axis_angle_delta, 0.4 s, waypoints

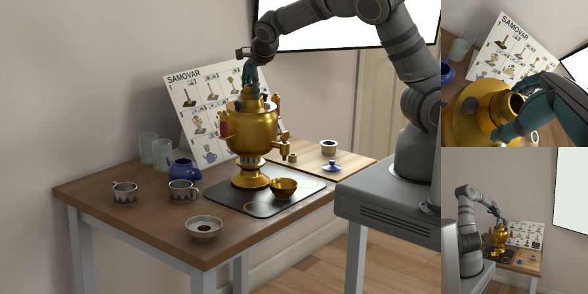R 549 26 273, -1 0 -100, 85 -53 -1, 66, tips 12 -1 105, 20 78 105, 6 79 106. Base. Camera -526 1292 730, 64 -68 -35, -73 -68 -1

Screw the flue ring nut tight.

position: 0.0 -0.1 0.2; rotation: 0.01 -0.01 1.00 46.6; gripper: 6.7; thumb: 0.0 0.0 0.0; index: 0.0 0.0 0.0; middle: 0.0 0.0 0.0
base: 0.0 0.0 0.0
